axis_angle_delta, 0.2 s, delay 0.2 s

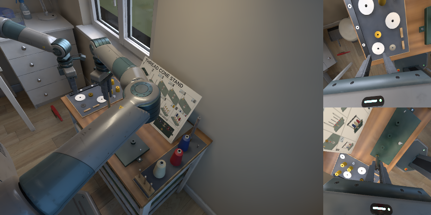R 540 191 178, 0 0 -100, -90 -44 0, 15. L 452 436 81, 0 0 -100, -8 -100 0, 43. Base. Camera 269 -418 798, 52 46 -72, 75 -64 13

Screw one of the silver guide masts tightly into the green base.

right position: 0.0 -0.1 -0.4; rotation: 0.00 0.00 -1.00 63.4; gripper: 0.0
left position: 0.0 0.0 0.0
base: 0.0 0.0 0.0
